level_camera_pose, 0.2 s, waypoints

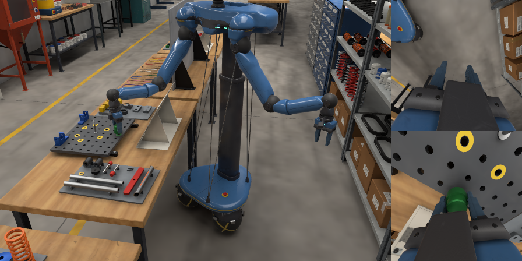R -488 954 1772, 0 100 0, -57 0 82, 49. L 639 880 1475, 1 100 -1, 70 -1 -72, 47. Base. Camera 1028, -1 48 88, 100 2 0
R378739693500600500443500582049 L660720619501600499570499428047 B500500500

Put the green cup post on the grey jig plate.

R378740693500600500443500582039
